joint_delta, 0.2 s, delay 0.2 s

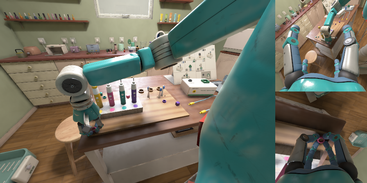R joints 50 29 -68 90 57 -83 42, 417 -122 24, 0 1 -100, 91 41 1, 19, tips 0 -15 123, 16 0 124, 0 17 124, -16 0 123. L joints 33 50 -2 121 -73 74 -89, 398 173 420, 14 -91 -40, -86 -31 40, 126, tips 0 73 123, 73 0 123, 0 -73 123, -73 0 123. Torso joints 535. Base. Head -49 33. Camera 135 -67 350, 55 -63 -55, -75 -66 0

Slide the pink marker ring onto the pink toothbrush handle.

R502497498495503498494481t500514492i479500487m500478487r521500488 B500500500 E501500
